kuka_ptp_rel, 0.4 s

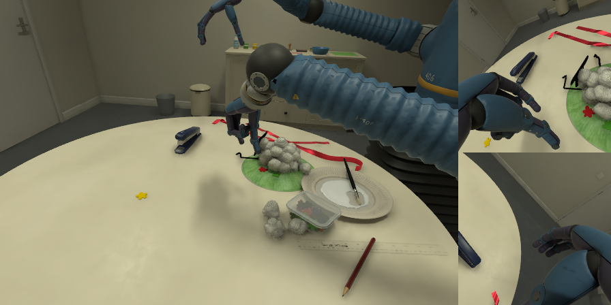R joints 111 10 -82 75 -114 86 -117, 873 127 339, 0 0 -100, 100 0 0, 116, tips 15 -27 139, 23 111 142, 6 111 142, -11 111 137. L joints 68 69 -48 94 103 -73 -22, 731 494 138, -12 -13 -98, -72 70 0, 25, tips 17 -14 144, 15 -74 143, 6 -34 82, -9 -32 70. Torso joints 238. Camera 692 1078 433, 13 -87 -48, -99 -16 2

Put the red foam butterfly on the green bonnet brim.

L: PTP_REL {A1 1.71, A2 0.21, A3 0.66, A4 0.07, A5 -2.86, A6 -0.88, A7 -0.83}
L: GRIP(42.4)
L: SET_thumb({thumb_x 0.2, thumb_y 5.6, thumb_z -0.6})
L: SET_index({index_x 0.0, index_y -5.6, index_z 0.2})
